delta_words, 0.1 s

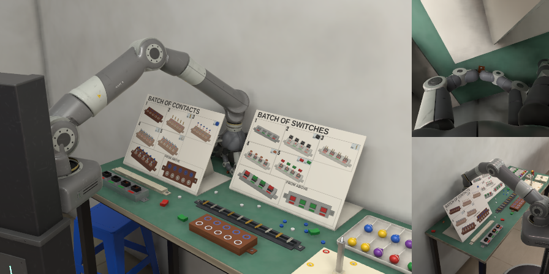R 86 752 1648, -7 100 3, -42 -6 90, 0, tips 0 -15 157, 30 120 160, 0 8 159, -30 121 160. Base. Camera 760, 0 35 94, 100 1 0

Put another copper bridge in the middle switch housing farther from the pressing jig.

R up 1 close 1t500501500i500496503m500500500r500499501
